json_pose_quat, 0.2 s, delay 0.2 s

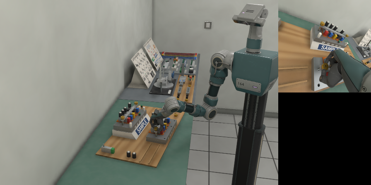R 365 -395 83, 4 1 -100, -16 -99 -1, 11, tips 17 29 106, 17 65 108, 7 45 65, -10 42 57, -21 42 52. Base. Camera 1581 572 959, -69 -62 -38, -67 74 -1
{"arm": {"position": [0.365, -0.395, 0.083], "rotation": [0.005, -0.996, 0.082, -0.022], "gripper": 0.011, "thumb": [0.017, 0.029, 0.106], "index": [0.017, 0.065, 0.108], "middle": [0.007, 0.045, 0.065], "ring": [-0.010, 0.042, 0.057], "little": [-0.021, 0.042, 0.052]}, "base": [0.000, 0.000, 0.000]}

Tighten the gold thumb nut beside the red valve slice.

{"arm": {"position": [0.366, -0.396, 0.084], "rotation": [0.000, -0.996, -0.084, -0.022], "gripper": 0.016, "thumb": [0.017, 0.026, 0.106], "index": [0.017, 0.069, 0.108], "middle": [0.007, 0.044, 0.066], "ring": [-0.010, 0.042, 0.058], "little": [-0.021, 0.041, 0.053]}}
